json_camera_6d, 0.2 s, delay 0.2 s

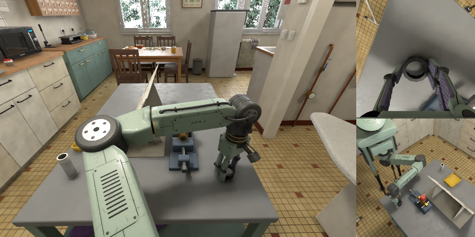R 174 180 564, 0 83 56, -85 29 -44, 57. Base. Camera 486, 0 -83 -55
{"arm": {"position": [0.174, 0.180, 0.564], "rotation": [0.531, 0.473, -0.704, -0.848, 0.291, -0.444], "gripper": 0.057}, "base": [0.000, 0.000, 0.000]}

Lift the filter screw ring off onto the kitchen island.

{"arm": {"position": [0.174, 0.184, 0.567], "rotation": [0.531, 0.472, -0.704, -0.847, 0.291, -0.444], "gripper": 0.046}, "base": [0.000, 0.000, 0.000]}
